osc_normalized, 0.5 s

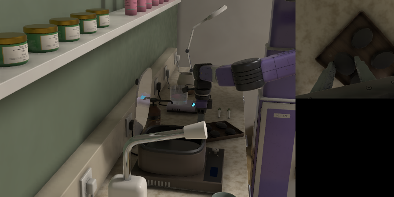R 159 -521 49, 0 0 -100, -100 0 0, 47. Camera 1776 -414 717, -93 -20 -31, -21 98 0

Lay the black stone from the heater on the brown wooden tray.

[0.003, 0.001, -0.156, 0.000, 0.000, 0.000, 0.32]
